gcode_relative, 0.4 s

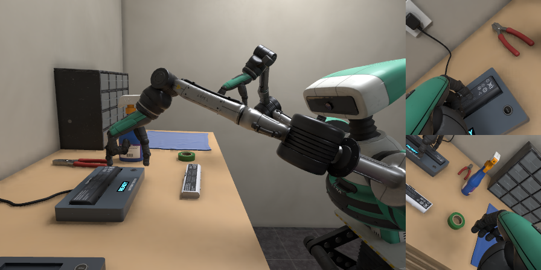R 468 -212 180, 0 0 -100, 100 0 0, 74, tips 15 2 125, 21 91 125, 4 92 125, -12 92 122, -27 94 108. L 765 44 72, -3 0 -100, -100 0 3, 50, tips 16 -2 125, 15 -92 125, 6 -44 74, -10 -41 64, -22 -40 58. Camera 611 629 278, -5 -97 -22, -100 5 5

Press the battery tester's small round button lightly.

T1 G91 G1 X0.1 Y0.0 Z0.0 A0.0 B0.0 C0.0 S74.5
T2 G91 G1 X-37.9 Y-33.3 Z-4.2 A0.2 B4.9 C0.1 S50.7
T2 M100 (thumb) 0.4 -0.9 0.1
T2 M100 (ring) 0.0 1.1 0.8
T2 M100 (little) 0.5 0.7 0.9
